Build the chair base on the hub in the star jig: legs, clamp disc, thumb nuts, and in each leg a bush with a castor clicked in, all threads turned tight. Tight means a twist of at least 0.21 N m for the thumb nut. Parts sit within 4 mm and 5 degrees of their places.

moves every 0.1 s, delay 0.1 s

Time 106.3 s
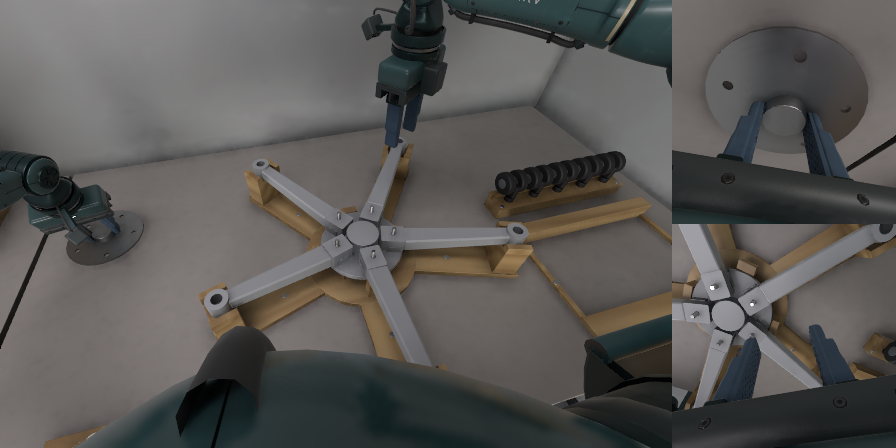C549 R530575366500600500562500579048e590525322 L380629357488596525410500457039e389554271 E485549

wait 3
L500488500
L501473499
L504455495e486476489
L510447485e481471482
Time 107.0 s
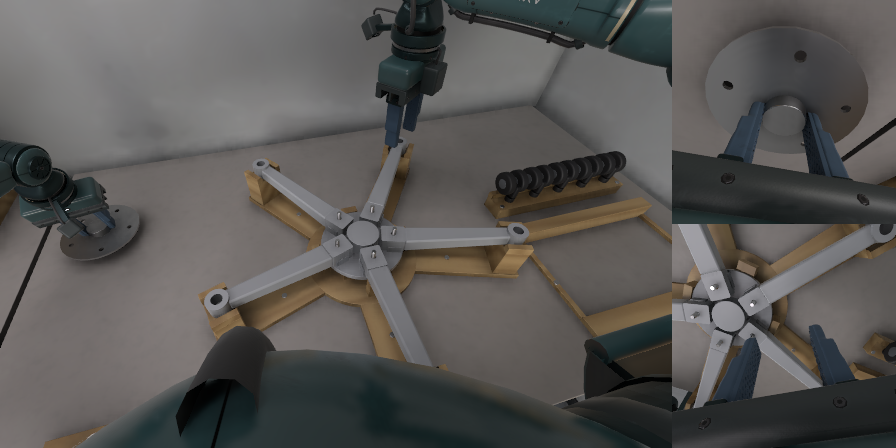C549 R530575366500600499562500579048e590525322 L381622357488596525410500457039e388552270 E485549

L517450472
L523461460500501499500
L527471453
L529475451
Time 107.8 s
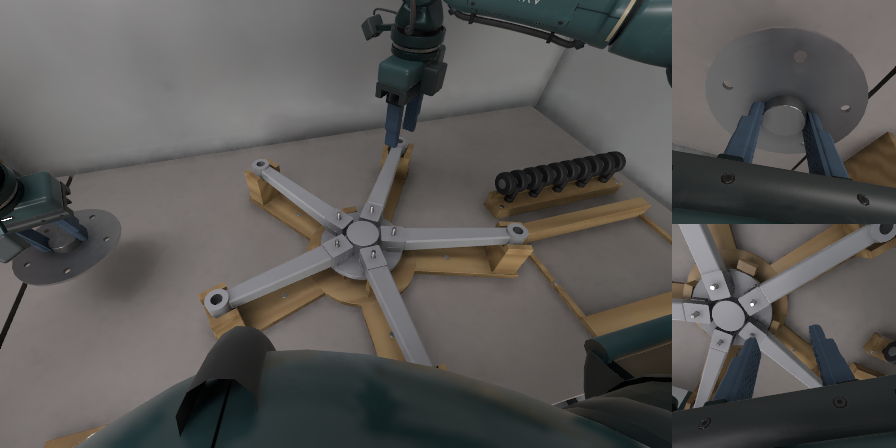C549 R530575366500600499562500579048e590525322 L399595325488596526410500457039e372539245 E485549

L509493485
hold
hold
hold
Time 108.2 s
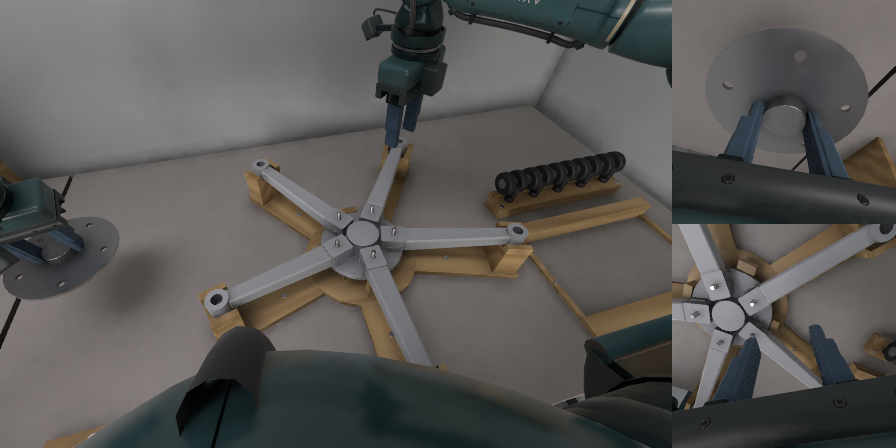C549 R530575366500600499562500579048e590525322 L402593320488596525410500457039e371537241 E485549

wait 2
B500498500
B500494500
B500490500
B500486500
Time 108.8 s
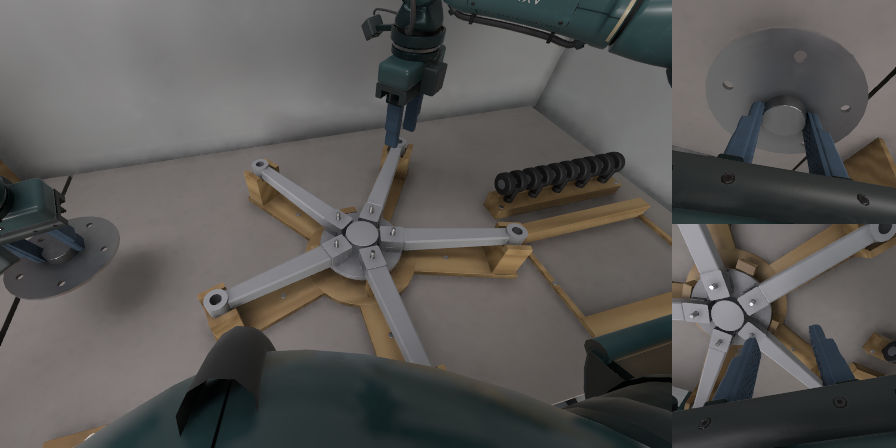C549 R530575366500600500562500579048e590525322 L402593320488596526410500457039e372537241 E485549

B500482500
B500478500
B500475500
B500472501
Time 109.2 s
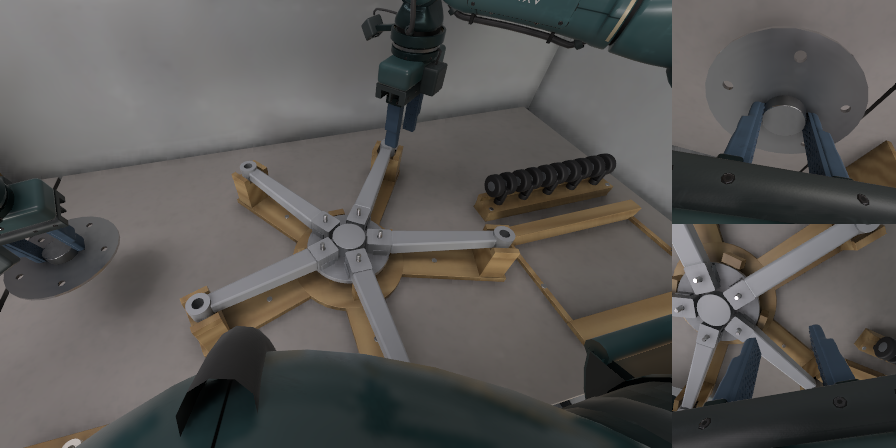C549 R530575366500600500562500579048e590525322 L402593320488596526410500457039e371537241 E485549

B500469501
B500467500
B500464500
B500462500
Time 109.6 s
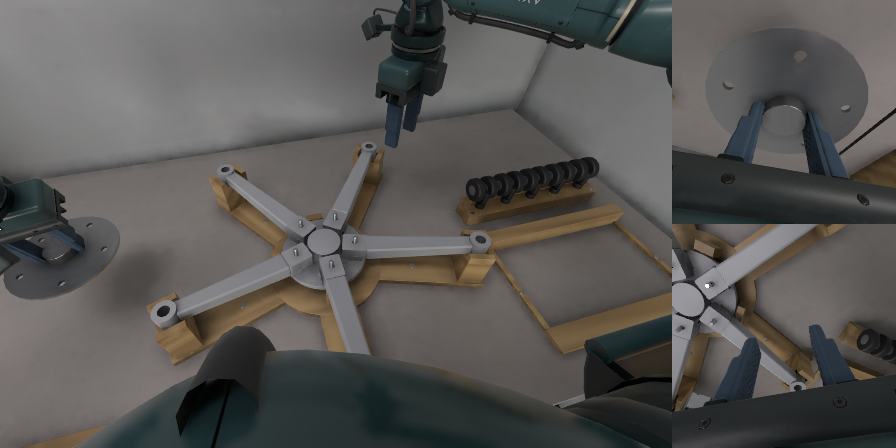C549 R530575366500600500562500579048e590525322 L402593320488596526410500457039e371537241 E485549

B500461501
B500461500
B500460500
B500460500
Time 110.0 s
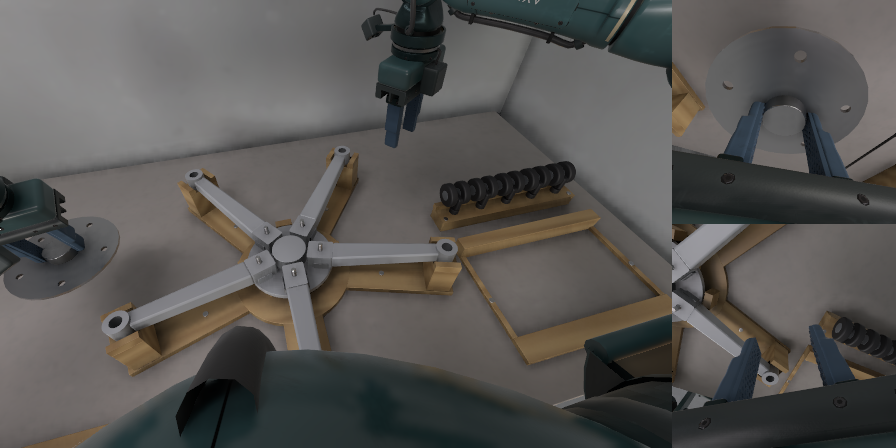C549 R530575366500600499562500579048e590525322 L402593320488596525410500457039e371537241 E485549

B500460501
B500461501
B500462501
B500464500
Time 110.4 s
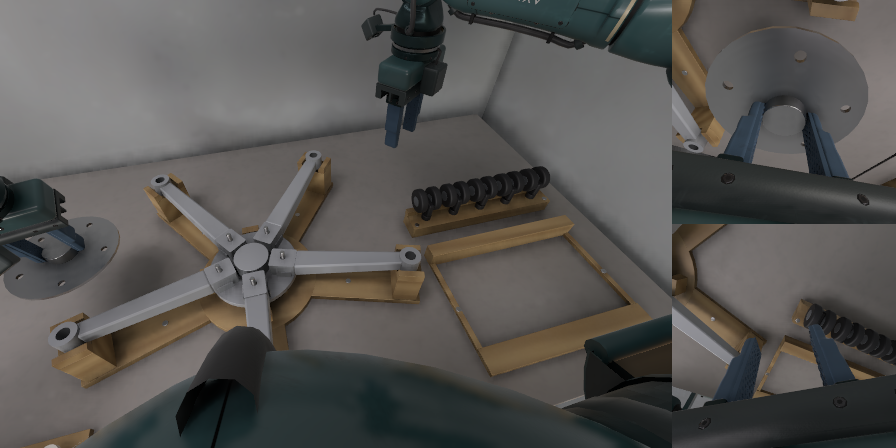C549 R530575366500600500562500579048e590525322 L402593320488596525410500457039e371537241 E485549

B500466500
B500469500
B500472500
B500475500
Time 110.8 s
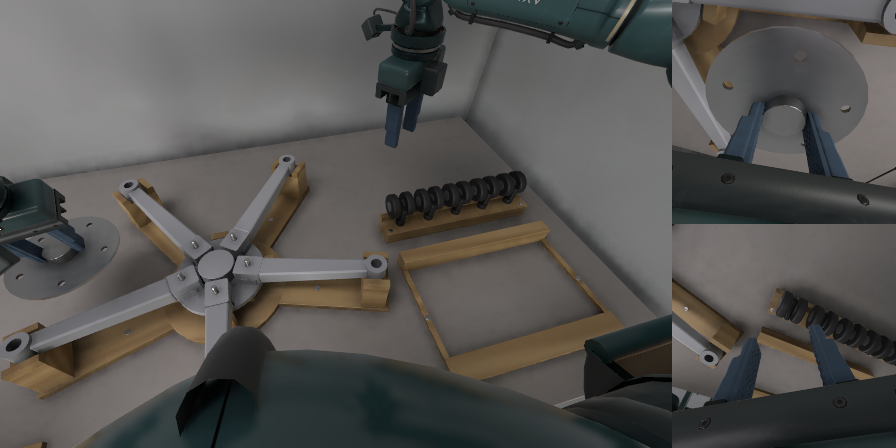C549 R530575366500600499562500579048e590525322 L402593320488596525410500457039e371537241 E485549

B500477500
B500481500
B500485500
B500490501
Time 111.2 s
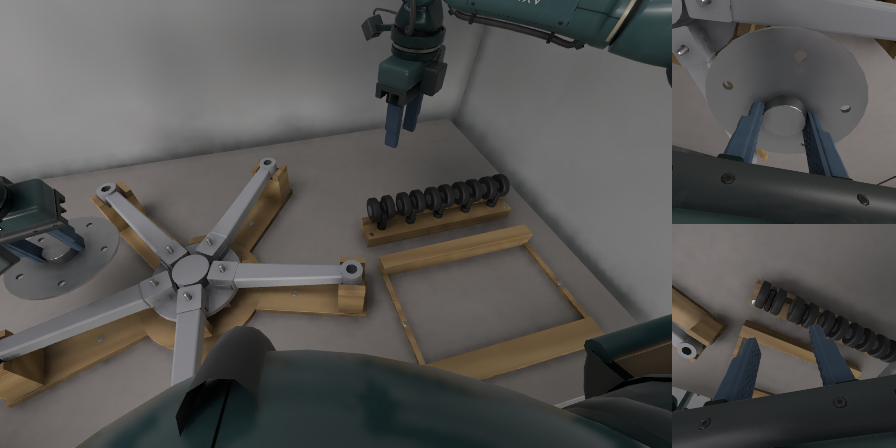C549 R530575366500600499562500579048e590525322 L402593320488596525410500457039e371537241 E485549

B500494501
hold
hold
hold
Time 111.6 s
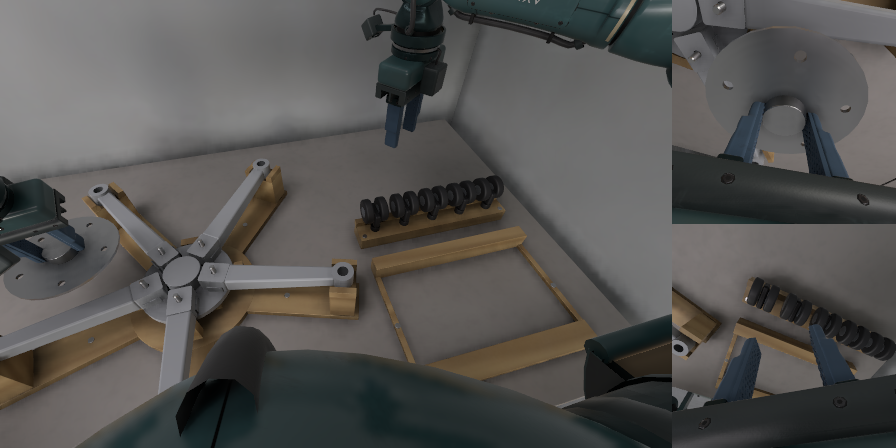C549 R530575366500600499562500579048e590525322 L402593320488596525410500457039e371537241 E485549

E510500
E535500
E567500
E594500
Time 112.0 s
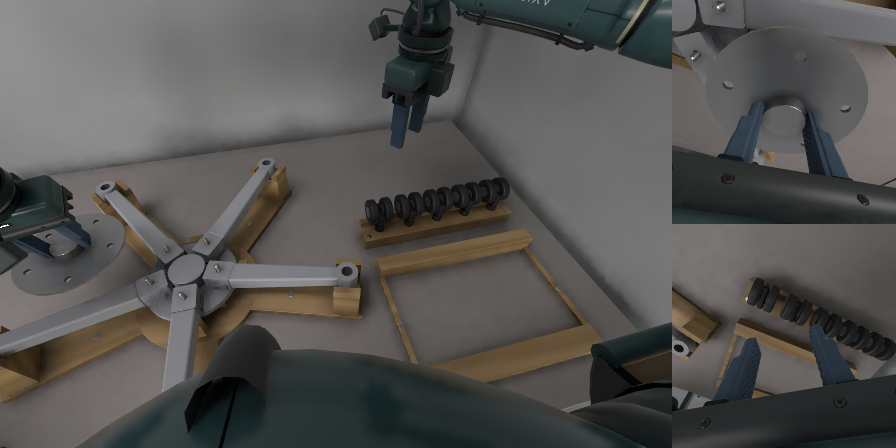C549 R535575365500600499565500576048e593525318 L405593324489596526408500461039e372537246 E487549

E602500
E587500
E556500
hold
